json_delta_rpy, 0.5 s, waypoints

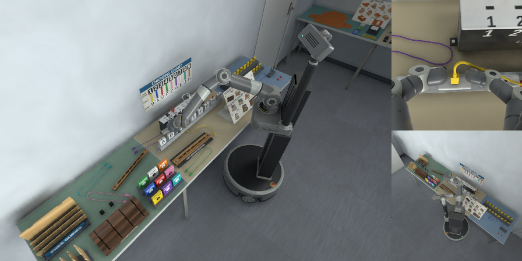R 763 252 129, 52 -33 -79, -54 -84 0, 22, tips 0 -24 158, 30 125 157, 0 22 161, -30 121 160. Base. Camera 295 1301 1442, 15 -63 -76, -97 -23 0

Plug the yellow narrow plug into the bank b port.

{"arm": {"position": {"x": 4.5, "y": -2.3, "z": -1.1}, "rotation": {"roll": 0.4, "pitch": 0.8, "yaw": -0.1}, "grip": 0.04, "thumb": {"thumb_x": 0.0, "thumb_y": 6.8, "thumb_z": 0.0}, "index": {"index_x": 0.0, "index_y": -0.6, "index_z": 0.6}, "middle": {"middle_x": 0.0, "middle_y": -10.2, "middle_z": -0.9}, "ring": {"ring_x": 0.0, "ring_y": 3.4, "ring_z": -3.4}}}
